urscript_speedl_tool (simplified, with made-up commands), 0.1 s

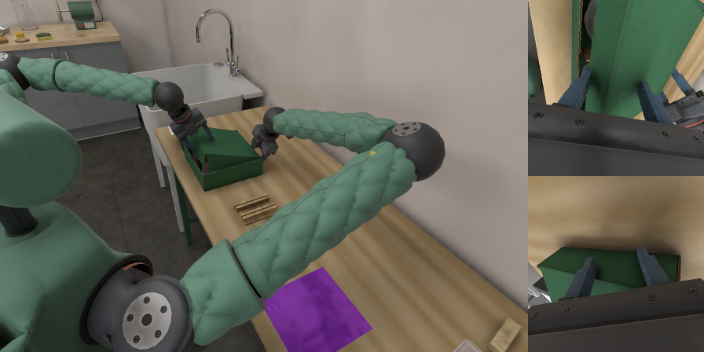R -8 656 986, -31 89 34, 43 45 -78, 59. L -201 576 925, 37 91 19, 80 -42 42, 67. Base. Camera 702, 2 61 79, 100 -3 0

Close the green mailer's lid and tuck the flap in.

right: speedl(in_tool([0.000, 0.000, 0.000, 0.00, 0.00, 0.00]), a=5)
right: rq_move(117)
left: speedl(in_tool([0.002, -0.031, 0.035, 0.18, -0.02, -0.01]), a=5)
left: rq_move(100)
set_base([0.000, 0.000, 0.00])
